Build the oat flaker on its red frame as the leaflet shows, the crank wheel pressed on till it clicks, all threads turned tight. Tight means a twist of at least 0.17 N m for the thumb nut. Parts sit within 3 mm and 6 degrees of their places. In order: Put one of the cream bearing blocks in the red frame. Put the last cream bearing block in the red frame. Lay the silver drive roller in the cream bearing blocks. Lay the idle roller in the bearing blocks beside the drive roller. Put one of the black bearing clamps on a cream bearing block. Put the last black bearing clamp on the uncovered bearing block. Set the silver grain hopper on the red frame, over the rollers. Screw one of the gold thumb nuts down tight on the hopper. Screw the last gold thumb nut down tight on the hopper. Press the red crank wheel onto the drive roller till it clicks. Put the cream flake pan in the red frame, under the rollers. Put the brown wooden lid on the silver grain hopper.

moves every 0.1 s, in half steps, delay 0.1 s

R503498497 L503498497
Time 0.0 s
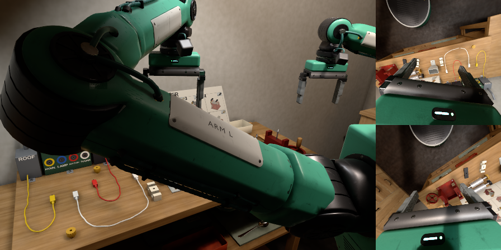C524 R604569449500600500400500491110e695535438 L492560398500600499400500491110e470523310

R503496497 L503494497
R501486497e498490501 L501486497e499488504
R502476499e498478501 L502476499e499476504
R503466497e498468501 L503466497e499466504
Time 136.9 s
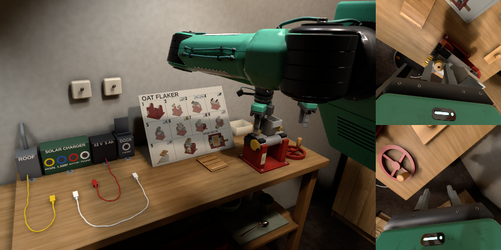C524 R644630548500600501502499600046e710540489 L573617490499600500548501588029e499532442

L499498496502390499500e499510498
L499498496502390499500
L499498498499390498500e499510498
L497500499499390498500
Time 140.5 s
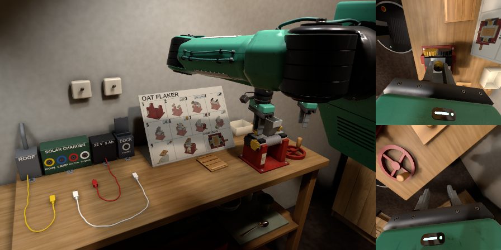C524 R644630548500600501502499600046e710540489 L573617490499600500482500598022e499534442

L501498496502612499500
L501498496500612500500
L501498496500612500500e506494504
L501498496502610499500
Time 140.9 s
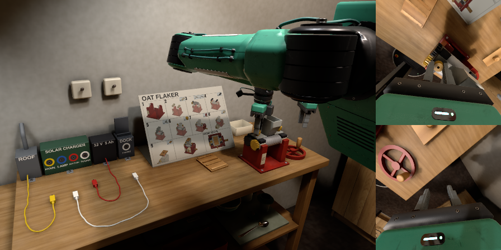C524 R644630548500600501502499600046e710540489 L573617490499600500569501573022e499532442

L501498496500610500500e503490503
L501498496500610500500
L501498496500612500500
L501498496500612500500e506494504
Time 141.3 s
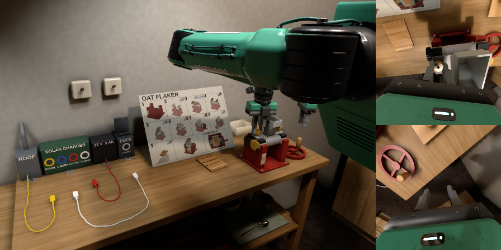C524 R644630548500600501502499600046e710540489 L573617490499600500600501509022e499530443

L501498496500604500500
L501498496500564500500
L501498496500522500500
hold
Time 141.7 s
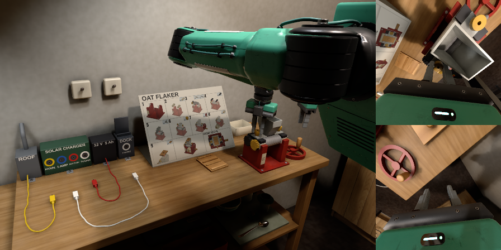C524 R644630548500600501502499600046e710540489 L573617490499600500582501443022e500529443

L501498496500500500500
hold
L501498496500498500510
L501498496500488500507
L501498496500470500500
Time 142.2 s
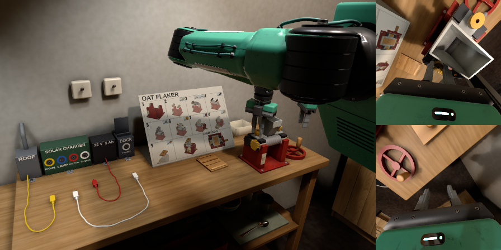C524 R644630548500600501502499600046e710540489 L573617490499600500581501441024e500529443

L499498498502432499500e503504501
L497498499502398499500
L497498499500384500500e503508501
L497500499499380498500
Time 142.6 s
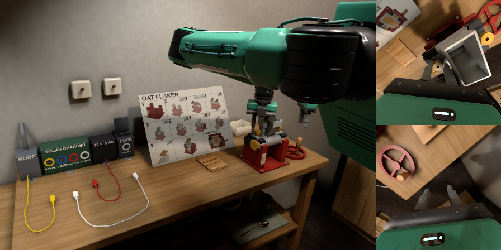C524 R644630548500600501502499600046e710540489 L573617490499600500600501496029e500530443

L499498498500382500500
L499498496500380500500e499508498
L499498496500382500500
L499498496500380500500
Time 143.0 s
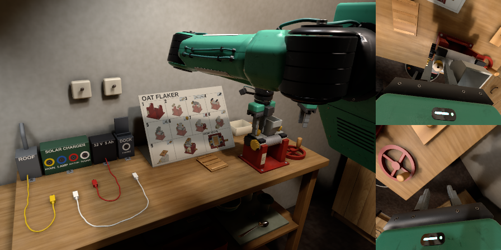C524 R644630548500600501502499600046e710540489 L573617490499600500574501568029e499532443

L499500496500380500500e499514498
L497498497500382500500
L497498499500380500500e499510498
L499498498500382500500
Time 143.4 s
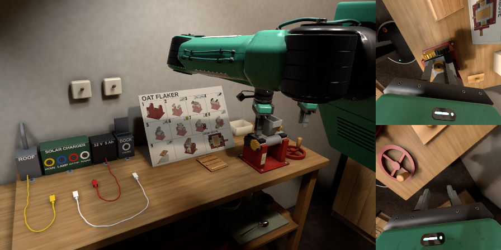C524 R644630548500600501502499600046e710540489 L573617490499600500492500600029e499534442

L499498496500382500500e499510498
L499500496500380500500
L499498498502382499500
L499498496502380499500e499514496
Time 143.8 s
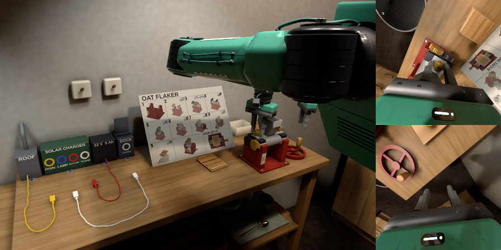C524 R644630548500600501502499600046e710540489 L573617490499600499417500556029e498536441

L499498496500380500500
L499498498499380498500
L499500498499382498500e499516496
L499498496500382500500
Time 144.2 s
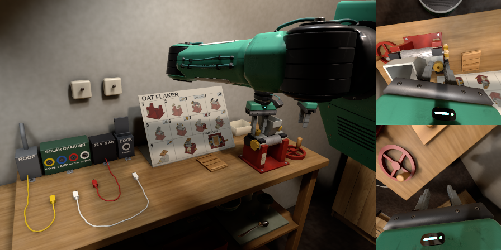C524 R644630548500600501502499600046e710540489 L573617490499600500405499470029e498540440

L499498496500382500500
L499498496500380500500e501518496
L497498499502380499500
L499498498502390499500
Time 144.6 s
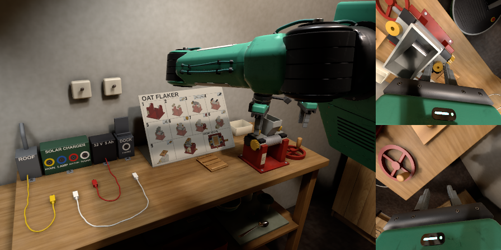C524 R644630548500600501502499600046e710540489 L573617490500600500475500403029e497544439

L499500496500432500500e502510499
hold
L499498498500496500500
hold
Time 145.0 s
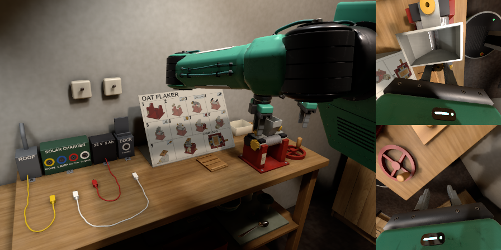C524 R644630548500600501502499600046e710540489 L573617490500600500516500401029e497545439

hold
L497498497500512500485
L497498497500530500500
L499498496500566500500
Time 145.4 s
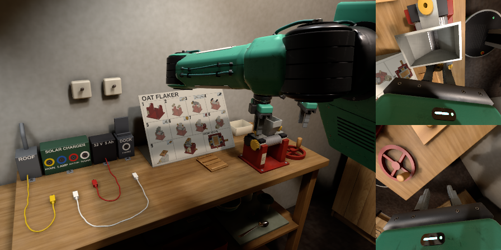C524 R644630548500600501502499600046e710540489 L573617490500600500506500400022e497545439

L499498496500600500500e502484506
L499498496500616500500
L499498496500620500500e505482507
L499498496500618500500
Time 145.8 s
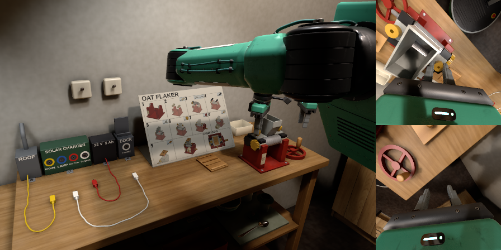C524 R644630548500600501502499600046e710540489 L573617490500600499431499427022e497541440

L499498496500620500500
L499498496500620500500e505484507
L499498496500620500500
L499498496500620500500
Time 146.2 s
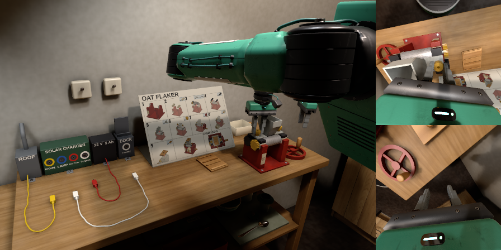C524 R644630548500600501502499600046e710540489 L573617490499600499400499497022e498539441

L499498496500620500500e506488506
L499498496500620500500
L499498496500618500500e504486505
L499498496500618500500
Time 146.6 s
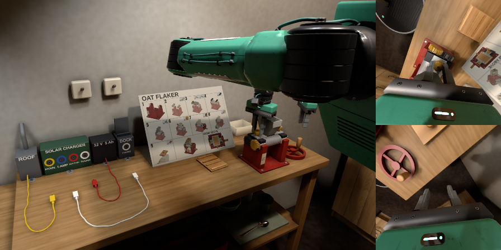C524 R644630548500600501502499600046e710540489 L573617490499600499436500577022e498536441

L499498496500620500500
L499498496500622500500e503490503
L497498497500618500500
L499498496500618500500e503490503
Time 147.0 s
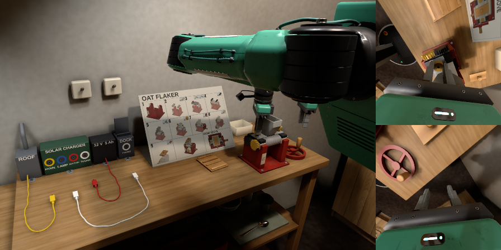C524 R644630548500600501502499600046e710540489 L573617490499600500520501598022e499533442

L499498496500620500500
L499498496500620500500e503490503
L499498498500620500500
L499498498500620500500
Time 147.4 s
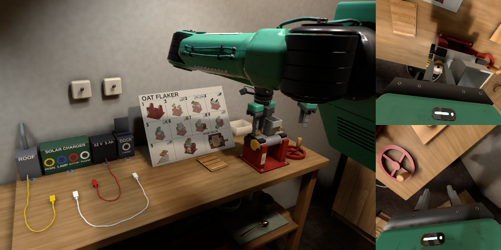C524 R644630548500600501502499600046e710540489 L573617490499600500589501546022e499531443

L499498498500620500500e506492504
L499498498500620500500
L499498498500612500500
L499498498500570500500
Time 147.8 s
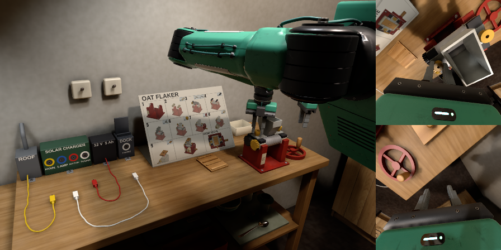C524 R644630548500600501502499600046e710540489 L573617490499600500591501459022e500529443

hold
hold
hold
L499498498500488500510e506496504
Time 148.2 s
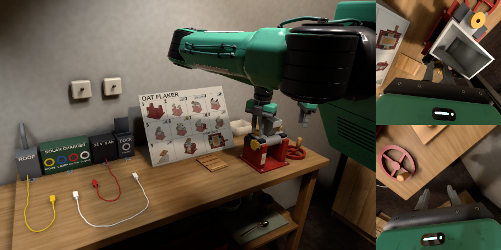C524 R644630548500600501502499600046e710540489 L573617490499600500581500442022e500530443

L499498498500470500507
L499498498500434500500
L499498496500400500500
L499498496502384499500e499510498
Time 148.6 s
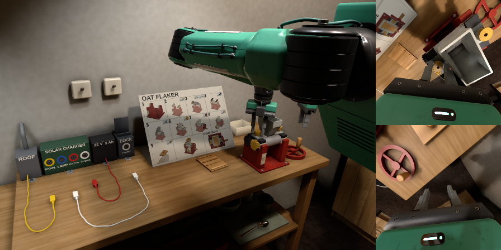C524 R644630548500600501502499600046e710540489 L573617490499600500599501485029e500530443

L499498496500382500500
L497500497500380500500e503506501
L497500497500380500500
L499498498500382500500
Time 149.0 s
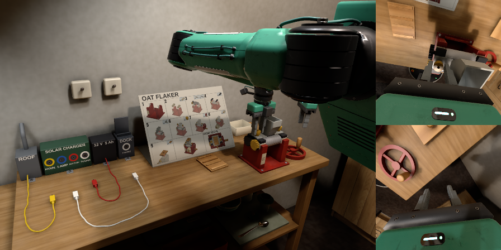C524 R644630547500600501502499600046e710540489 L573617490499600500581501559029e499531443

L499498496500380500500e499512498
L499498496500380500500
L499498496500380500500e499510498
L499500496500380500500
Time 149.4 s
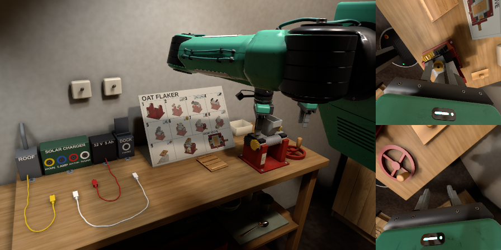C524 R644630548500600501502499600046e710540489 L573617490499600500504500600029e499533442

L499498498500382500500
L497498499500382500500e499510498
L497498497500380500500
L499498496502382499500
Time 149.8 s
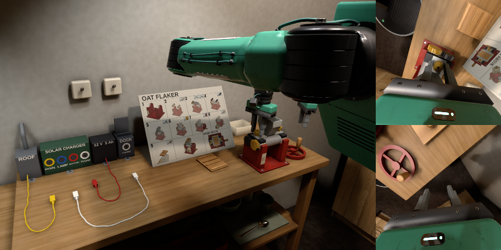C524 R644630548500600501502499600046e710540489 L573617490499600499424499566029e499536442

L499500496502380499500e499516496
L499498498499382498500
L499498498499380498500e499514496
L499500496500380500500
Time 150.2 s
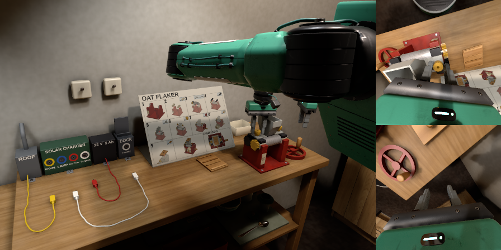C524 R644630548500600501502499600046e710540489 L573617490500600499404500471029e498539440

L499498496500380500500
L499498496500380500500e498518494
L499498496500380500500
L499498498502380499500e501514497
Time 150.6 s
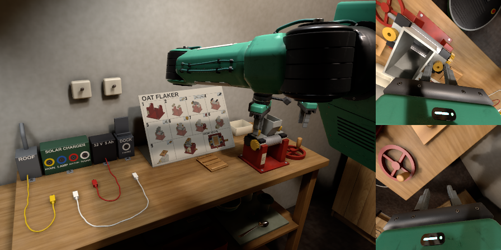C524 R644630548500600501502499600046e710540489 L573617490499600499463499407029e497543439

L499498498502388499500
L499498498500432500500
L499500496500474500500
hold
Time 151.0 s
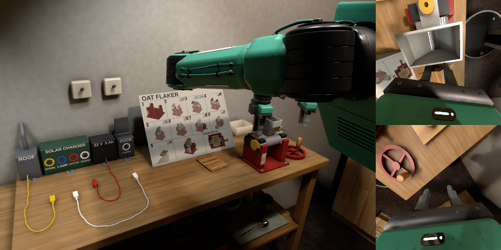C524 R644630548500600501502499600046e710540489 L573617490499600500517500401029e497545439

hold
L497498499500514500485
L497498499500532500500
L499498498500566500500e501488504
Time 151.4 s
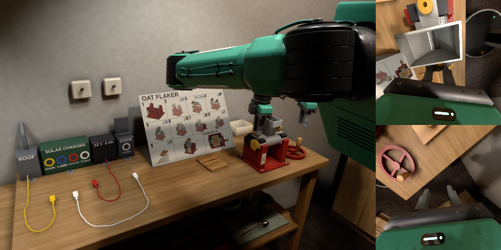C524 R644630548500600501502499600046e710540489 L573617490499600500505500400022e497545439

L499498496500600500500
L499498496500616500500e502484506
L499498496500618500500
L499498496500618500500e505482507
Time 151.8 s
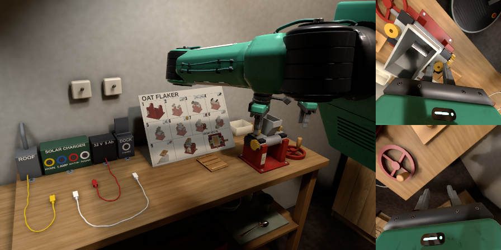C524 R644630548500600501502499600046e710540489 L573617490500600500439500420022e497542439

L499498496500618500500
L499498496500618500500
L498498494500620500500e507486508
L498498494500620500500
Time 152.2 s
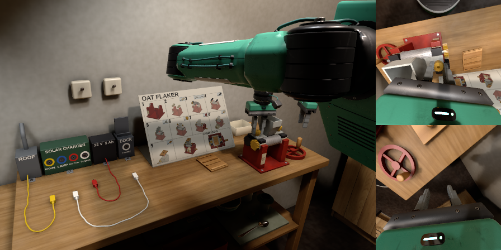C524 R645630548500600501502499600046e710540489 L573617491500600499400500497022e498539440

L498498494500620500500
L496498495500618500500e504486505
L496498495500620500500
L496498495501620502500
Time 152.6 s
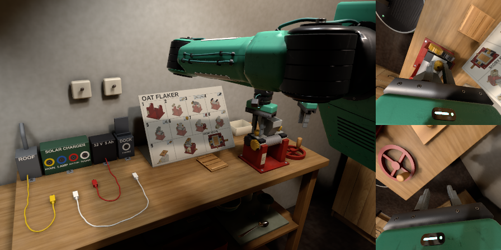C524 R645630548500600501502499600046e710540489 L573618490499600499445500583022e499535442

L496498495501620502500e503490503
L497498497500620500500
L497498497502620499500e506488506
L495498498502620499500
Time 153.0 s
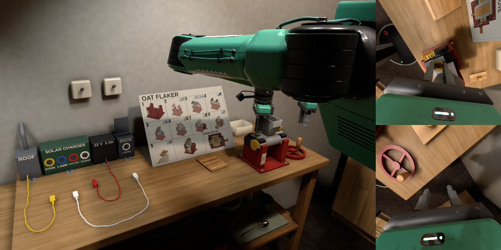C524 R644630548500600501502499600046e710540489 L573618490499600499520501598022e499534442

L495498498502620499500
L496498499502618499500e503488503
L497498499502620499500
L497498499502618499500
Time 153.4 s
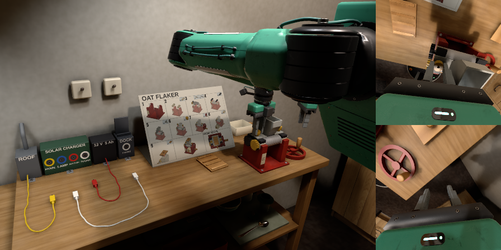C524 R644630548500600501502499600046e710540489 L573618490499600500594501535022e500530443

L497498499502618499500
L497498499502620499500e506492504
L497498499502610499500
L499498498502570499500
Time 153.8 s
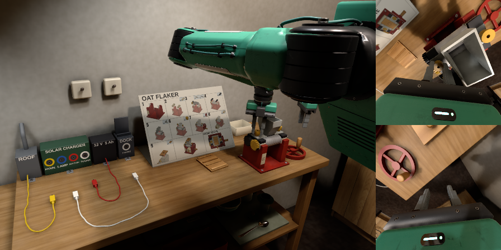C524 R644630548500600501502499600046e710540489 L573618490499600500591501459022e500529443

L499496498502526499500
hold
hold
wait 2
L500496500
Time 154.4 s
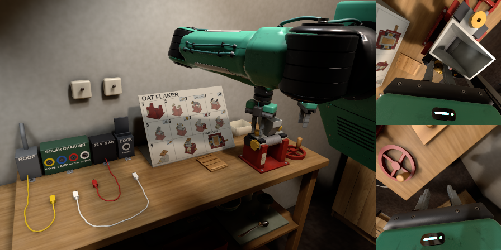C524 R644630548500600501502499600046e710540489 L573618490499600500581500442022e500529443

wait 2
L502496499502488499510
L502496499502470499507
L499496498500434500500e500502500
L499498496500400500500
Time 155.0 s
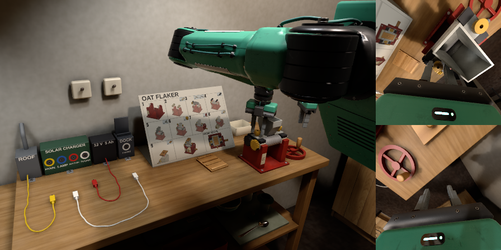C524 R644630548500600501502499600046e710540489 L573617490499600500590501456029e500529443

L499498498500384500500
L499498496502380499500e499512498
L497500497500380500500e503506501
L499500496500380500500
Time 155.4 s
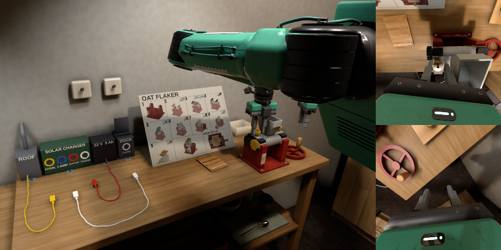C524 R644630548500600501502499600046e710540489 L573617490499600500592501539029e499531443

L499498498500380500500
L499496498500382500500e499510498
L497498497500382500500
L499500496500382500500e499510498
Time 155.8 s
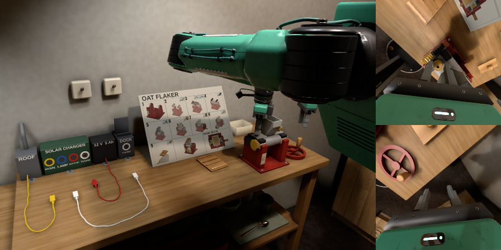C524 R644630548500600501502499600046e710540489 L573617490499600500516500599029e499533442

L499500496500380500500
L499498498500380500500
L499498496500378500500e499510498
L499498496500382500500
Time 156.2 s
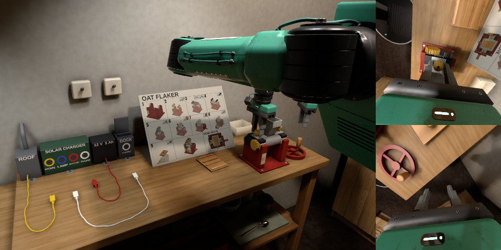C524 R644630548500600501502499600046e710540489 L573617490499600499440500580029e499535442

L499498496502382499500
L497500497502380499500e499516496
L497498499500382500500
L499498498499382498500e499514496
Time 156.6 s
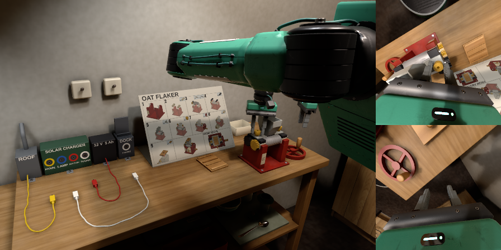C524 R644630548500600501502499600046e710540489 L573617490499600500400499493029e498538441

L501498496499380498500
L499498496500380500500
L499498498500380500500e501516497
L499498498502380499500
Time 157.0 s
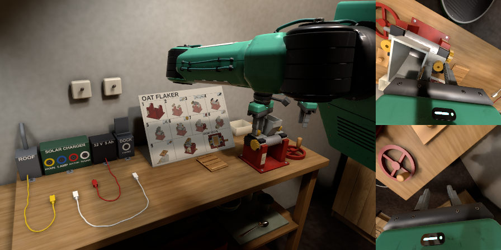C524 R644630548500600501502499600046e710540489 L573617490500600499434499424029e498541440

L499498496500380500500
L499500496500390500500e501518496
L497500499500430500500
hold
